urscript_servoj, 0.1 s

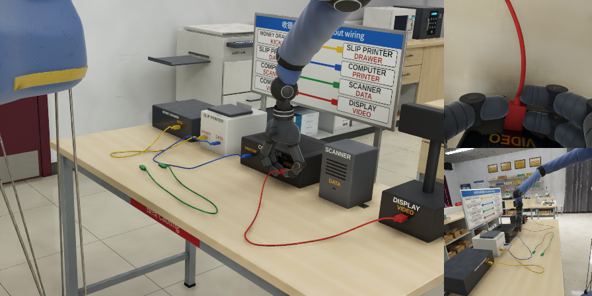R joints 81 43 -113 95 -58 -13 53, 750 -295 838, 7 0 -100, 4 100 0, 11, tips 0 -21 159, 15 10 160, -15 16 160. Torso joints 890. Base. Camera -563 -1204 1426, 72 63 -31, 67 -74 4
servoj([1.4072, 0.7438, -1.9801, 1.6507, -1.0119, -0.2220, 0.9259])
rq_move(236)
set_thumb([0.000, -0.021, 0.159])
set_index([0.015, 0.010, 0.160])
set_middle([-0.015, 0.016, 0.160])
set_torso([0.890])
set_base([0.000, 0.000, 0.0000])

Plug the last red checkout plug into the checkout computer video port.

servoj([1.4084, 0.7464, -1.9793, 1.6582, -1.0147, -0.2251, 0.9258])
rq_move(255)
set_thumb([0.000, -0.008, 0.152])
set_index([0.015, 0.000, 0.155])
set_middle([-0.015, 0.007, 0.155])
set_base([0.000, 0.000, -0.0004])
